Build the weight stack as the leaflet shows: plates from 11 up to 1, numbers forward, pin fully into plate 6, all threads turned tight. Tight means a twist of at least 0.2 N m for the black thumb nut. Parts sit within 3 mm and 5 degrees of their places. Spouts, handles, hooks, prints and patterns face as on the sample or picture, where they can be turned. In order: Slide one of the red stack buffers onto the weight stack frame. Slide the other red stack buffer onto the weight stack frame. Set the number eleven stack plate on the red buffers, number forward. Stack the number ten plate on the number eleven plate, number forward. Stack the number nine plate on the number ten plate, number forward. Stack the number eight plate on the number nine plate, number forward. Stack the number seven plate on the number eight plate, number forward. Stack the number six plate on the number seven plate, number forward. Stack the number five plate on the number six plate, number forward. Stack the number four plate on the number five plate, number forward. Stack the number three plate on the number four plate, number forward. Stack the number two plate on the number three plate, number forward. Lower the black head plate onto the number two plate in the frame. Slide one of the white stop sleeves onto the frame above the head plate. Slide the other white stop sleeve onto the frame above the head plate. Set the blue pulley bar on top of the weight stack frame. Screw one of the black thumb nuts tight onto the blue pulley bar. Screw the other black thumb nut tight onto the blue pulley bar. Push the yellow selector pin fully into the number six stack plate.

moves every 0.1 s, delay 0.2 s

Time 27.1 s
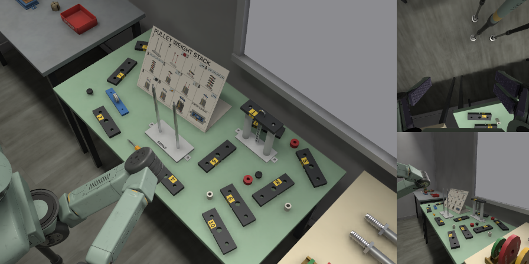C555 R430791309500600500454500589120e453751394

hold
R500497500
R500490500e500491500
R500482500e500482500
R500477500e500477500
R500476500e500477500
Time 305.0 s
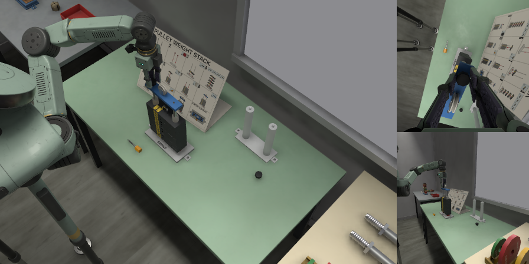C555 R449770496500600500544500590028e361729501

hold
R500500500500504500500
R500500500500524500500
R500500500500546500500
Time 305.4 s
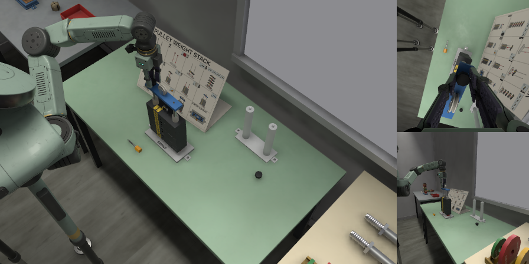C555 R449770496500600500545500589027e361730501

R500500500500557500500
R500500499500559500500e512530517
R500500499500560500500e508520511
R500500499500558500500e503508504
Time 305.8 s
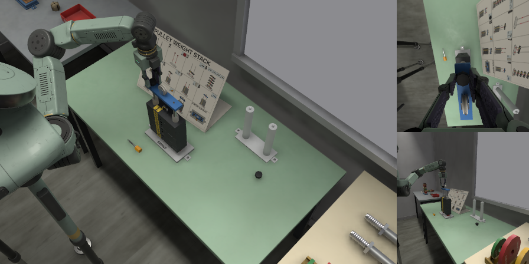C555 R449770496500600500590500544027e365740507

R500500499500559500500e501502501
R499500499500560500500e499498499
R499500499500560500500e498498499
R499500499500560500500e500501500
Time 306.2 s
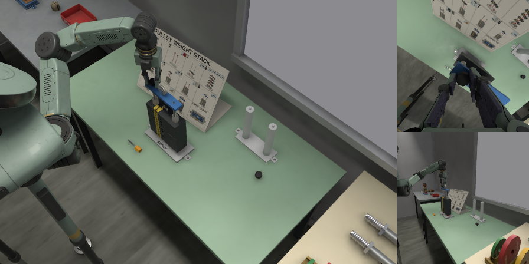C555 R449770496500600500592500462027e366741508

R499500499500560500500e500501500
R499500499500561500500e501502501
R499500499500559500500e500501501
R499500500500559501500e499497499
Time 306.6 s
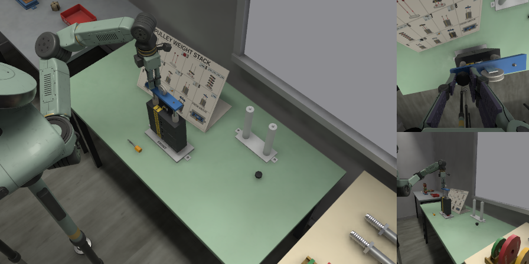C555 R449770496500600501531500405027e366742508

R499500500500559501500e499497498
R499500500500559500500e500501500
R499500500500559500500e499499499
R499500500500559500500e498496498
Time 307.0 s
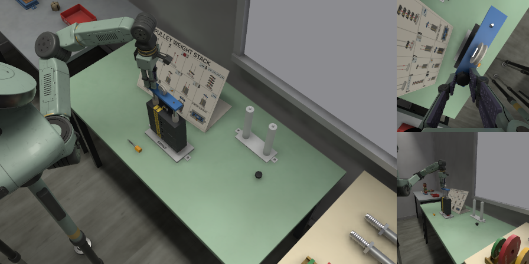C555 R449770496500600500448501415027e366742508

R499500500500560500500e501501501
R499500500500559500500e501501501
R499500500500560500500e500500500
R499500500500560500500e501501500
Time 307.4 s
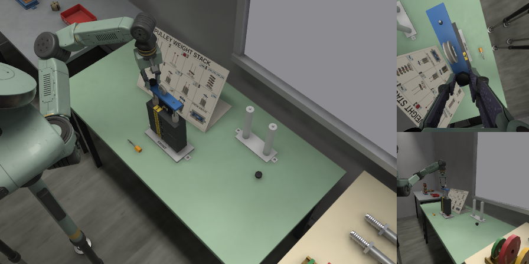C555 R449770496501600500400501494027e366742508

R499500500500560500500e500500500
R500500500500559500500e499497499
R500500500500559500500e501502501
R500500500500555500500
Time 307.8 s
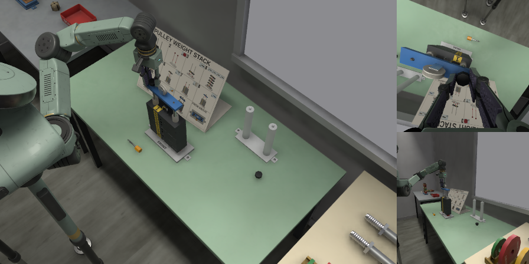C555 R449770496500600500423501564027e366742508

R500500500500535500500
hold
R500500500500502500500
hold
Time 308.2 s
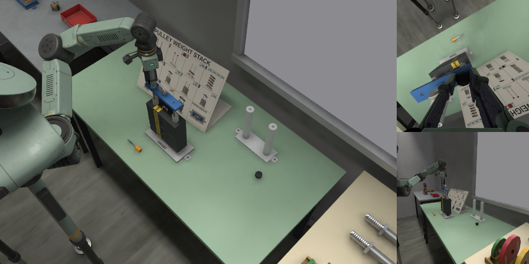C555 R449770496500600499476501597027e368746510

hold
R500500500500500500510
R500500500500500500509
hold
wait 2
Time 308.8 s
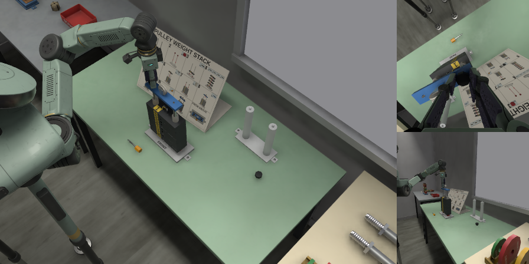C555 R449770496500600499476501597027e368746510

hold
R500499500500496500500
R500496500500477500500e493485493
R500492500500455500500
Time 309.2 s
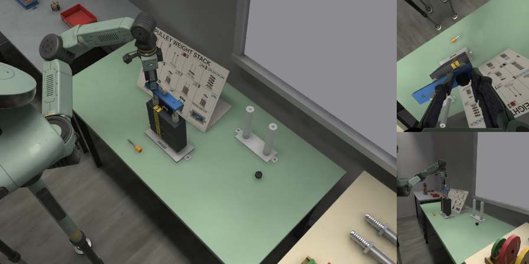C555 R449770496500600499476501597037e368746510

R499490501501443500500
R499491501500441500500
R498494502500442499500e491481488
R497498503500442500500e493490493
